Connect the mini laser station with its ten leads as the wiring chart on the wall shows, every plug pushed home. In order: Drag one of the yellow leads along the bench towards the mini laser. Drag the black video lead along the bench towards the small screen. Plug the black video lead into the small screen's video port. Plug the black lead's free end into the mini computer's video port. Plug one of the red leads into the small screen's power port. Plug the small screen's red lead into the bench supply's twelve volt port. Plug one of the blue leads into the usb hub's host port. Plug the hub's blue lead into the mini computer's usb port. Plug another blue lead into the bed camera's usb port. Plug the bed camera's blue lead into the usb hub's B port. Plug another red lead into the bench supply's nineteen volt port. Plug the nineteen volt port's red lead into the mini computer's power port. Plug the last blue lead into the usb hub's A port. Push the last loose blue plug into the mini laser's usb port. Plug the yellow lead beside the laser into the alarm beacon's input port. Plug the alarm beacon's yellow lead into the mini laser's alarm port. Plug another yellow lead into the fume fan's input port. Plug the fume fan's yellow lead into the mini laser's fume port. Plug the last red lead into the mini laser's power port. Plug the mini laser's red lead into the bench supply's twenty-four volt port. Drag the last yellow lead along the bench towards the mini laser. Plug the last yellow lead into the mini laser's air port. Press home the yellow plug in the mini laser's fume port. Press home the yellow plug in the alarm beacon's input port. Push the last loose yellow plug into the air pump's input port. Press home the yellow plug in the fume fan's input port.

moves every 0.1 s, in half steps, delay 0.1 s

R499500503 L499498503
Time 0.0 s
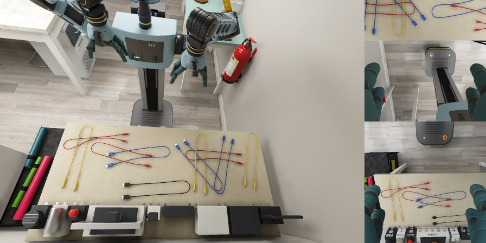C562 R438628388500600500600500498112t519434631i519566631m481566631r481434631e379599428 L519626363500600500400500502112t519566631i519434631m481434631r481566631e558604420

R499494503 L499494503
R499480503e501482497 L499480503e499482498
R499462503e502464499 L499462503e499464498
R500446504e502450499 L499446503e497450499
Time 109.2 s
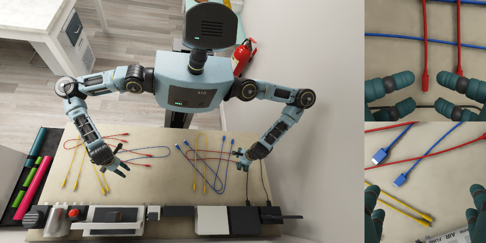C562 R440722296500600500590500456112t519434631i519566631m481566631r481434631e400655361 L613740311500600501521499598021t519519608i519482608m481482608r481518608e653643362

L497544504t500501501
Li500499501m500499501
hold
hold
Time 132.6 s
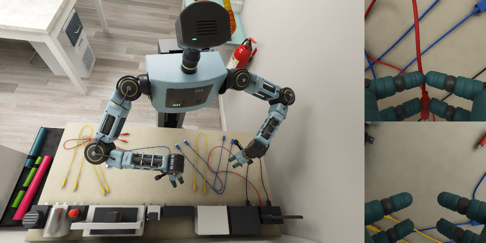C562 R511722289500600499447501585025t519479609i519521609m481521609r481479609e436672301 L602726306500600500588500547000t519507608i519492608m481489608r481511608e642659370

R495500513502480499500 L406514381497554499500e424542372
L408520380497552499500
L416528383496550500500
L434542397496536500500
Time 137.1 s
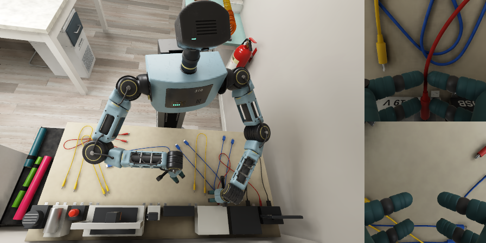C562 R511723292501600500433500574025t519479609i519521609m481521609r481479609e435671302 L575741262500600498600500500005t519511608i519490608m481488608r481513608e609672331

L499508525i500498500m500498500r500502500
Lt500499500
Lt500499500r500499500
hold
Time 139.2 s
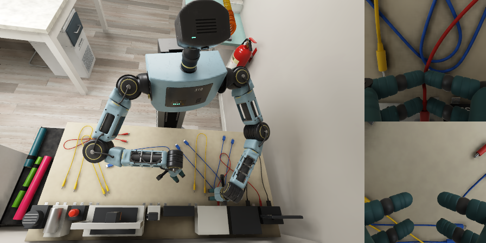C562 R511722293500600500433500574025t519479609i519521609m481521609r481479609e435671302 L575742264500600500600500500000t519505609i519493609m481491609r481508609e609673331

hold
hold
hold
L500500496
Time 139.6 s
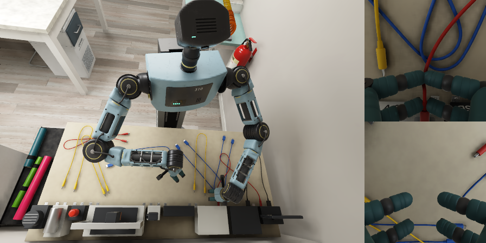C562 R511722293501600500433500574025t519479609i519521609m481521609r481479609e435671302 L575742264500600500600500500000t519505609i519493609m481491609r481508608e609673330

L499498503t500495494i500510491m500509492r500491492
L500500504t500505498i500499497m500500497r500501498
R503500501 L500494504t500512500i500490499m500492500r500509500
R526500512 L499462507t500513501i500487501m500490501r500511501
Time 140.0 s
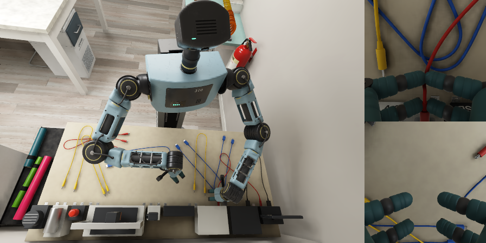C562 R511723292501600500433500574025t519479609i519521609m481521609r481479609e435671302 L575742264500600500600500500000t519508608i519493608m481490608r481509608e610673331

R556502519 L503426516t500511501i500488501m500490501r500511501
R590504529 L529410546t500504501i500494501m500495501r500506501e562468527
R615506535498500501500 L560416577t500501500i500498500m500499500r500501500
R628506540 L589440605t500499500
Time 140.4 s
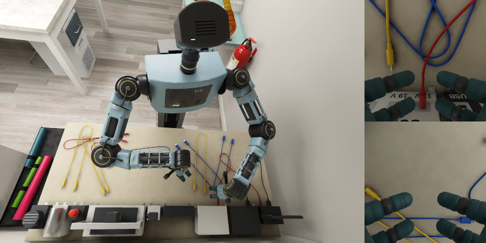C562 R521723295500600501433500574026t519479609i519521609m481521609r481479609e443673299 L578730268500600499600500500023t519519609i519481609m481481609r481520609e615670333

R633506540498500501500 L604464618r500499500
R626506539 L609480623
R610506533 L607486624
R571504523 L603488619
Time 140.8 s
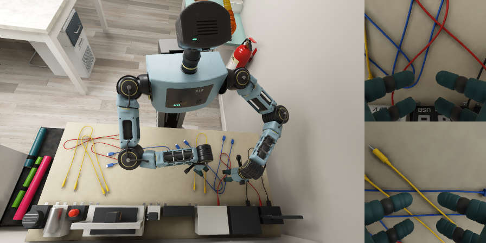C562 R544725302499600500433499574026t519479609i519521609m481521609r481479609e466676298 L596724288499600499600501500022t519519609i519481609m481481609r481519609e633665351

L591488609
R506500504 L561490575
hold
hold
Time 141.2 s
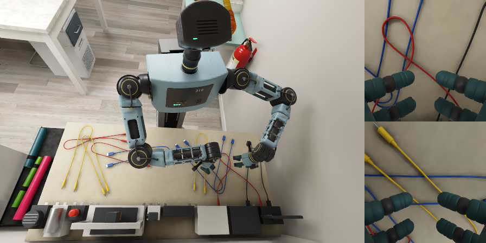C562 R551725304499600500433500574026t519479609i519521609m481521609r481479609e475676300 L610722305500600499600500500022t519519609i519481609m481481609r481519609e643655372

hold
L499500503
B500500501
B498502508
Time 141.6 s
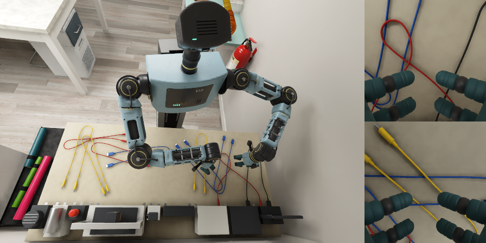C562 R551725303500600500433500574026t519479609i519521609m481521609r481479609e475676300 L610722305499600500600501500022t519519609i519481609m481481609r481519609e643655373

B495506522
B491511538
B488514552
B485516562
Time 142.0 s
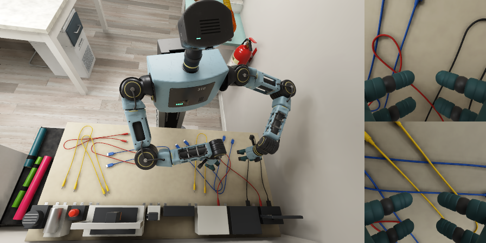C562 R559725309500600500427500568026t519479609i519521609m481521609r481479609e482676300 L619722316500600501600500508022t519519609i519481609m481481609r481519609e646655384

B483518569
B483519571
B484518568
B485516562
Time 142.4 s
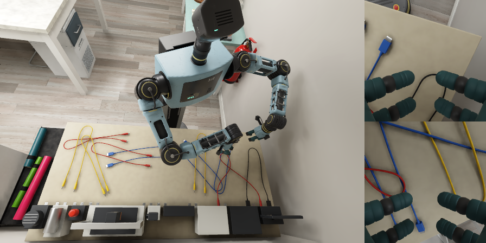C562 R581725330500600500415500552026t519479609i519521609m481521609r481479609e506676303 L637722348499600500596501528022t519519609i519481609m481481609r481519609e649655418

B487514552
B491511540
B495506524
hold
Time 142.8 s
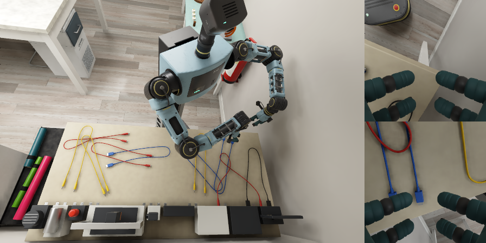C562 R592725347500600499408500539026t519479609i519521609m481521609r481479609e525676310 L646722373499600500591501542022t519519609i519481609m481481609r481519609e647655448

hold
hold
hold
hold
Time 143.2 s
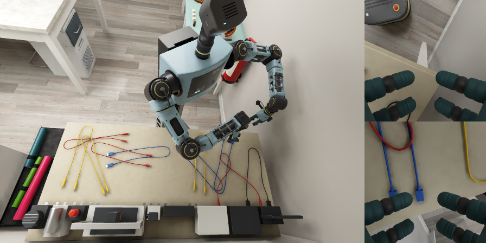C562 R592725345500600500408500539026t519479609i519521609m481521609r481479609e525676310 L645722372500600500591500542022t519519609i519481609m481481609r481519609e647655448

hold
hold
hold
hold
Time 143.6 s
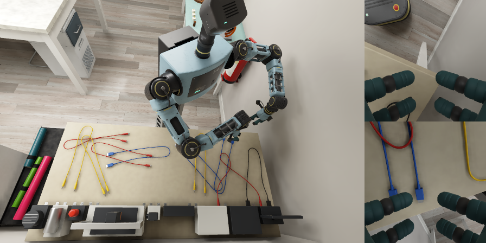C562 R592725346500600500408500539026t519479609i519521609m481521609r481479609e525676310 L645722373499600500591501542022t519519609i519481609m481481609r481519609e647655448

hold
hold
R504528500500494500500
R513558498500488500500
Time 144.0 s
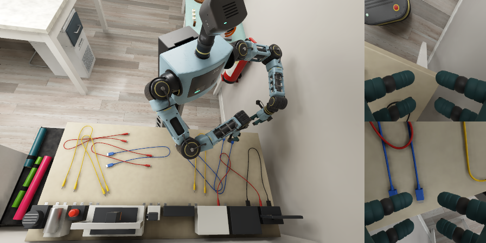C562 R592725346500600500408500538026t519479609i519521609m481521609r481479609e525676310 L645722373499600500591500542022t519519609i519481609m481481609r481519609e647655448

R517588498500484500500
R517600498501484497500
R511594499501488497500
R504576498
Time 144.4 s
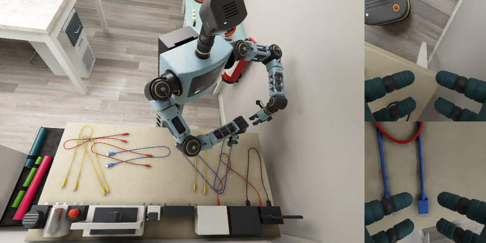C562 R596741346499600500405499530026t519479609i519521609m481521609r481479609e526679314 L645722373499600500591500542022t519519609i519481609m481481609r481519609e647655448

R497546499
hold
hold
R498500501
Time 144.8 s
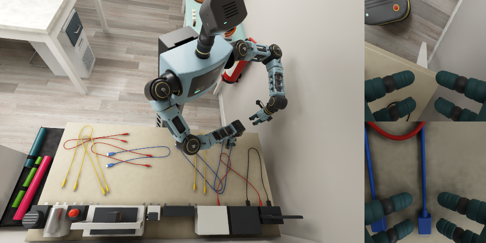C562 R596748345500600500404500528026t519479609i519521609m481521609r481479609e526681316 L645722373499600500591500542022t519519609i519481609m481481609r481519609e647655448

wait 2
R498502501
R497504499
R496506500
R496508500
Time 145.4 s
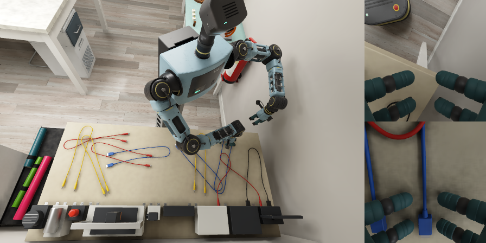C562 R596749346500600500404500529026t519479609i519521609m481521609r481479609e526682316 L645722373499600500591500542022t519519609i519481609m481481609r481519609e647655448

R498508501
R498498501
hold
hold
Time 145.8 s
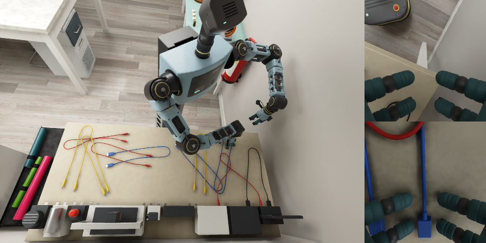C562 R596749346500600500404500529025t519479609i519521609m481521609r481479609e526682317 L645722373500600500591500542022t519519609i519481609m481481609r481519609e647655448

hold
hold
hold
Rt500503500i500496500m500496500r500503500
R497502499t500505500i500495500m500495500r500505500
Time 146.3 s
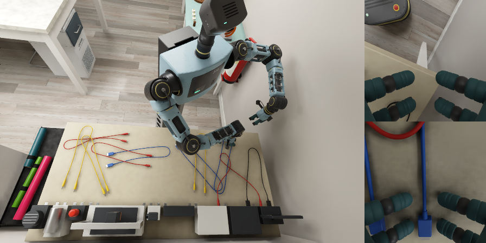C562 R596749346500600500404500529026t519479609i519521609m481521609r481479609e526682316 L645722373499600500591500542022t519519609i519481609m481481609r481519609e647655448

R498504501t500505500i500495500m500495500
Rt500505500i500495500m500495500r500505500
Rt500505500i500495500m500495500r500505500
R497506499t500505500i500495500m500495500
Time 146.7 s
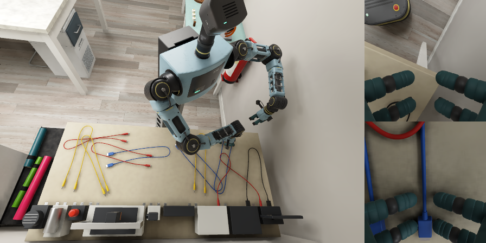C562 R596750346500600500404500529015t519484609i519516609m481516609r481483609e526682317 L645722373499600500591500542022t519519609i519481609m481481609r481519609e647655448

Rt500505500i500495500m500501500r500499500
R497508499t500505500i500495500
Rt500505500i500495500
R496508500t500504501i500496501
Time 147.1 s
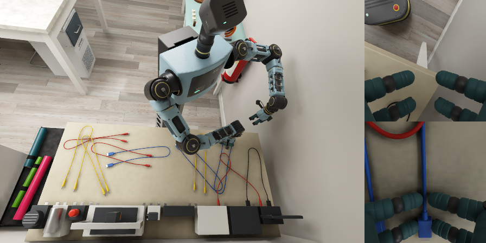C562 R596750346500600500404500529003t519491608i519510608m481515608r481484608e526682317 L645722373499600500591500542022t519519609i519481609m481481609r481519609e647655448

R496508500t500504501i500496501
Rt500504501i500496501
Rt500501499i500498499m500498499r500502499
R496510500t500505495i500491493m500490494r500510494
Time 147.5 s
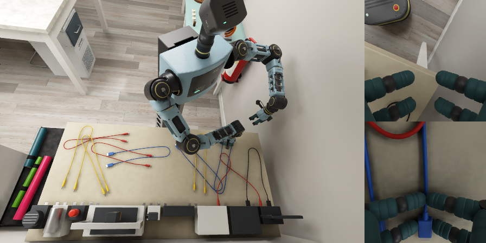C562 R596750346500600500404500528000t519494609i519508609m481516608r481484608e526682317 L645722373499600500591500542022t519519609i519481609m481481609r481519609e647655448

Rt500509491i500485487m500484488r500516488
Rt500511491i500483486m500483487r500517487
Ri500484487m500484488r500516488
hold
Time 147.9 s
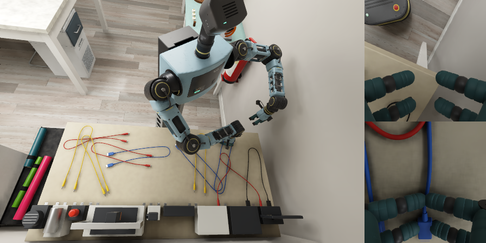C562 R596750346500600500404500528000t519494607i519506607m481513607r481486607e526682317 L645722373499600500591500542022t519519609i519481609m481481609r481519609e647655448

Rm500485489
hold
R496504500 Lt500502500i500498500m500498500r500502500
R496476500
R496438500500502500500 Lt500502500m500498500
R497410499500520500500 L490498494500484500500
R497404499500542500500 L480500487500466500500
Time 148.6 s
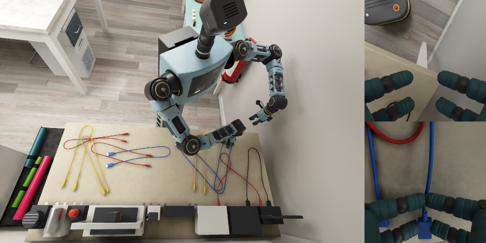C562 R596742346500600500405500531000t519494607i519506607m481513607r481486607e526680314 L645722372499600500590501544026t519521609i519479609m481479609r481521609e647655448

R488404490500564500500 L469502477500444500500
R478402477500576500500 L464504471500430500500
R459416458501584502500 L460504468500422500500
R442436435501588502500 L457504467499420498500
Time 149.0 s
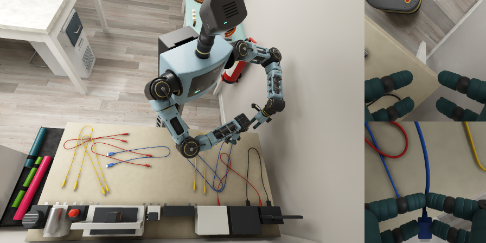C562 R594727343501600500422501563000t519495607i519506608m481513607r481486607e524678312 L641723369499600500571501570026t519521609i519479609m481479609r481521609e647657445

R429458419501590502500e426502458 L457504467499418498500
R421472412500590500500e415492450 L457504467500418500500
R420482410500588500500e411490454 L458504469500418500500
R420488410500588500500 L460506468500418500500
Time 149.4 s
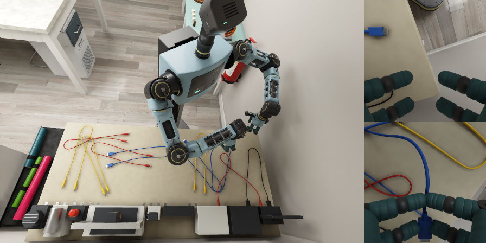C562 R582720329502600500465501594000t519495607i519506608m481513607r481486607e513678304 L634724363500600500529500596026t519521609i519479609m481479609r481521609e647662439

R420492410501588502500 L460504468500418500500
R418496409501590502500 L459504467500418500500
R418502409500590500500 L457504467500418500500
R418508409500588500500 L457504467499418498500
